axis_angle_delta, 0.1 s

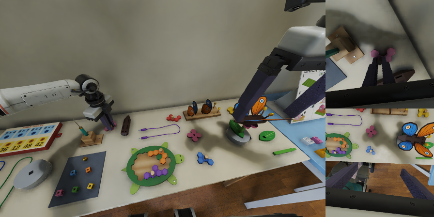R 309 -270 310, 0 0 -100, 0 -100 0, 128. L 525 242 25, 0 0 -100, 94 -34 0, 13. Base. Camera 152 -7 500, 71 -6 -70, -8 -100 0

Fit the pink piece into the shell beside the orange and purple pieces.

left position: 0.0 0.0 0.3; gripper: 0.0
base: 0.0 0.0 0.0
